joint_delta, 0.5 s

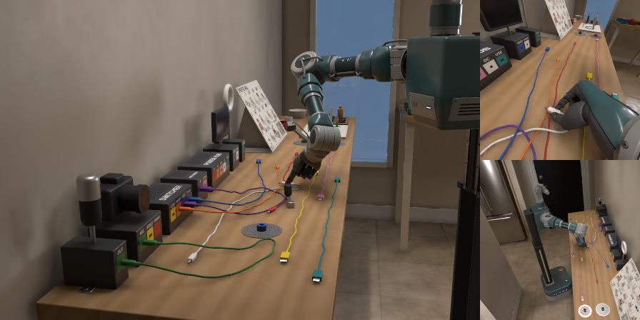R joints 86 52 -131 130 -136 105 31, 375 -296 20, 49 -18 -85, -35 -94 0, 1, tips 18 35 125, 16 56 127, 7 45 62, -10 43 56, -22 42 51. Torso joints 742. Base. Camera 708 1234 454, -11 -97 -23, -99 12 -2

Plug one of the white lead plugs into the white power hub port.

R496499498495496495500499t499518493i503481492m500500500r500500500l500500500 B500500500
